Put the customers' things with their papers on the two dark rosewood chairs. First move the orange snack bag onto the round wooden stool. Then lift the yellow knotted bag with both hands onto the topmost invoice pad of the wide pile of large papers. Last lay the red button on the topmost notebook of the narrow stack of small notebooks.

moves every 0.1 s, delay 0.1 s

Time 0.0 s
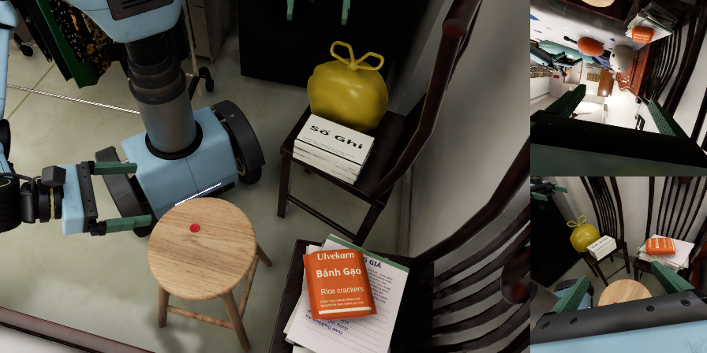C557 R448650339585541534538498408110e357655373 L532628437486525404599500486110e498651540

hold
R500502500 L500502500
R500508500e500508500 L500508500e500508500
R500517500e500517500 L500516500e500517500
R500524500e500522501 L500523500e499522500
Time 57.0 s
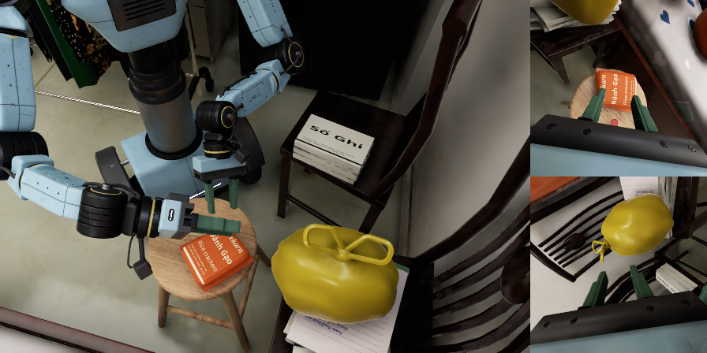C557 R490654323594533502468590529040e378654362 L476700355505577437412474461046e514668453

L468544506512507494500e476501483
L473546505511507493500
L479544504509507493500
L483541504508507493500
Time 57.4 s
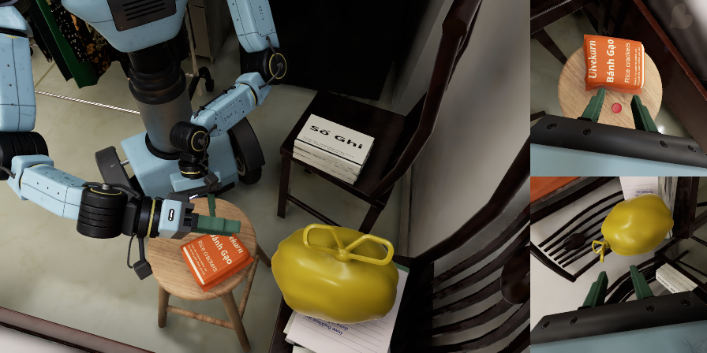C557 R490654323594533502468590529040e378654362 L463719358508587451407489466046e502670446

L488531503506506494500
L492521502504504496500
L497510501502502498500
L499504501
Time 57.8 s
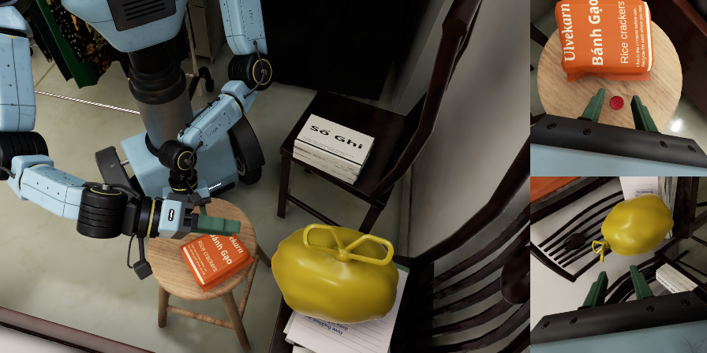C557 R490654323594533502468590529040e378654362 L457732359512590458404500474046e494670442

hold
hold
hold
L500501501500500501500
L499503502500500502500
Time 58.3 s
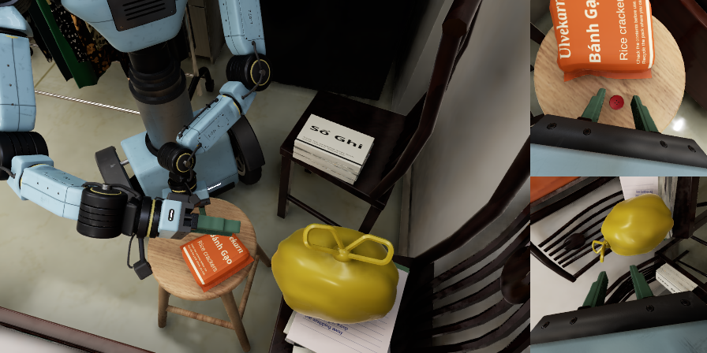C557 R490654323594533502468590529040e378654362 L457734359512590459403501474046e493670442

L499505502
L500505501
L500505500
L500505500
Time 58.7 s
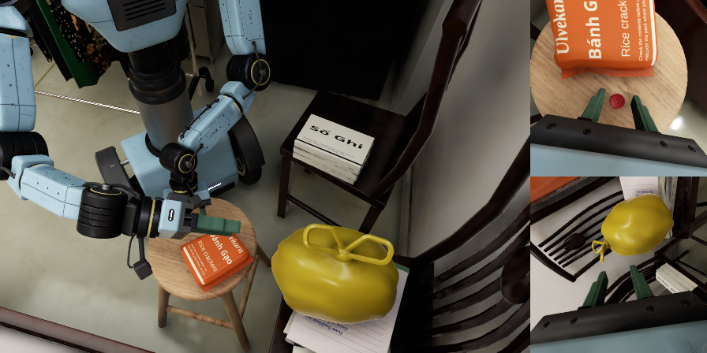C557 R490654323594533502468590529040e378654362 L457735360511590459403499474046e493670443

L500504500
L500500500
hold
hold
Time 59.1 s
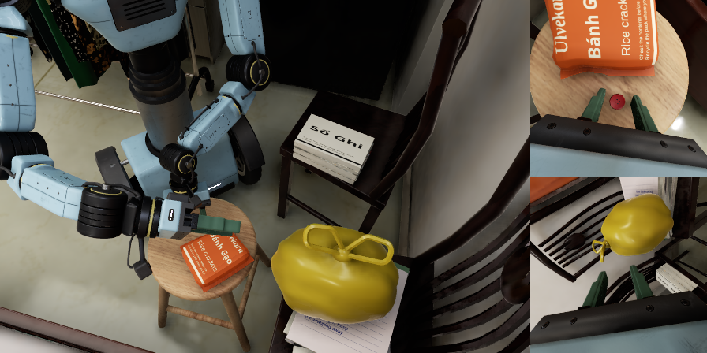C557 R490654323594533502468590529040e378654362 L457736360511590459403500474046e493670443

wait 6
L499499501
L499499502
L499500503
hold
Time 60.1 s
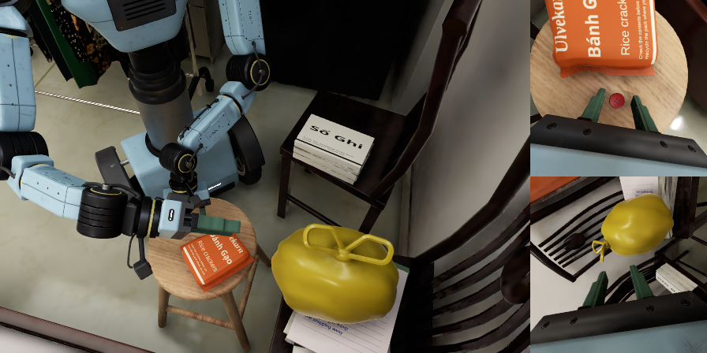C557 R490654323594533502468590529040e378654362 L457736360511590459403500474046e493670443

hold
L500500500500500500497
hold
L500500500500500500497
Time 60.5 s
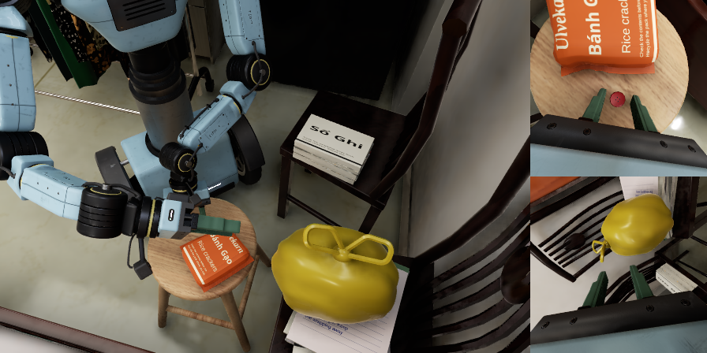C557 R490654323594533502468590529040e378654362 L457736361511590459403500474043e493671444

hold
L500500500500500500497
hold
L500500500500500500497
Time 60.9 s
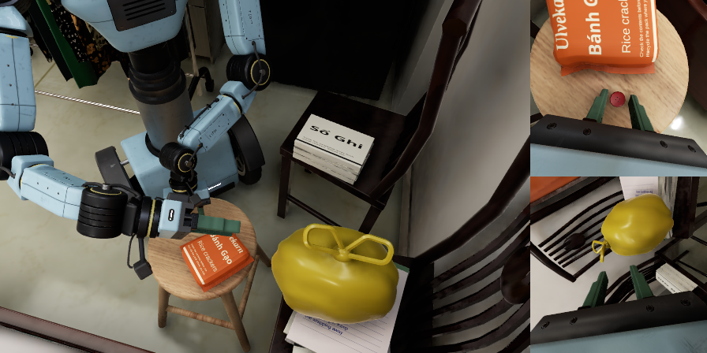C557 R490654323594533502468590529040e378654362 L457736361511590459403500474037e493671444

hold
L500500500500500500497
hold
L500500500500500500497
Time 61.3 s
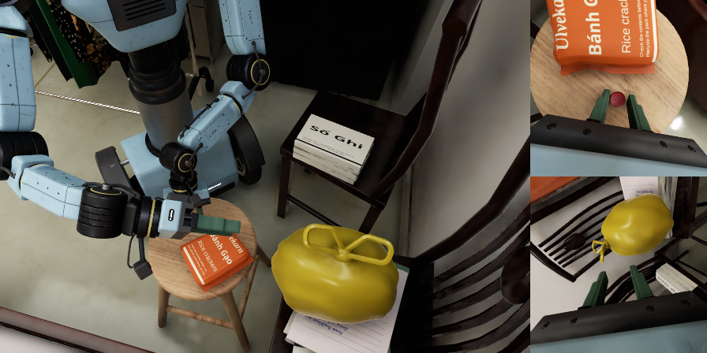C557 R490654323594533502468590529040e378654362 L457736361511590459403500474031e493671444

hold
L500500500500500500497
hold
L500500500500500500497
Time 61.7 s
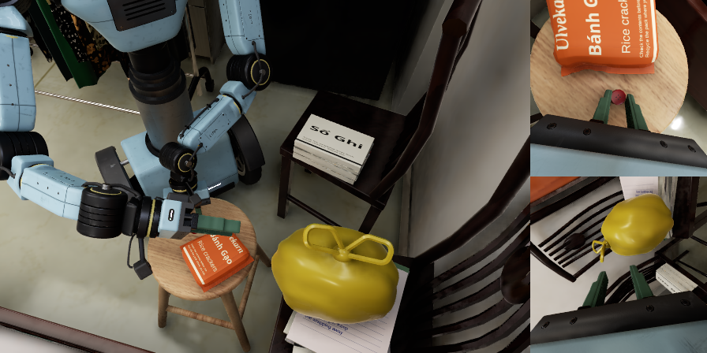C557 R490654323594533502468590529040e378654362 L457736361511590459403500474025e493671444

hold
L500500500500500500497
hold
L500500500500500500496
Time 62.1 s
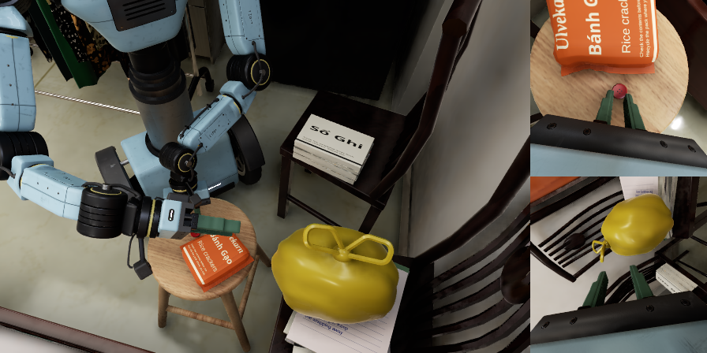C557 R490654323594533502468590529040e378654362 L457736361511590459403500474019e493671444

hold
hold
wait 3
L500500500500500500528
hold
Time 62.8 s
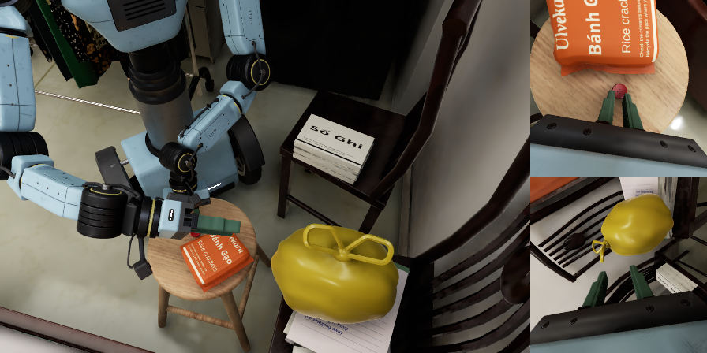C557 R490654323594533502468590529040e378654362 L457736361511590459403500474015e493671444

hold
hold
hold
hold
L500500498503500501500
